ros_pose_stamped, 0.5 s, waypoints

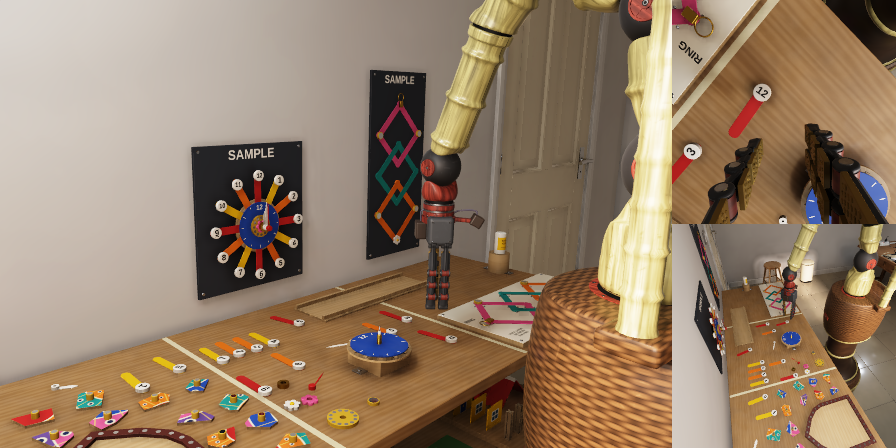R 475 -10 119, 1 -1 -100, -77 64 -1, 42. Base. Camera -316 890 527, 77 -61 -21, -62 -78 1
pose: {position: {x: 0.4749, y: -0.0095, z: 0.1187}, orientation: {x: -0.426, y: 0.905, z: -0.008, w: 0.001}}
gripper: {position: 0.0422}
base: {forward: 0.0000, left: 0.0000, turn_left: 0.000}

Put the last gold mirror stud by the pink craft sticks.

pose: {position: {x: 0.4120, y: 0.1821, z: 0.1175}, orientation: {x: -0.427, y: 0.904, z: -0.001, w: 0.002}}
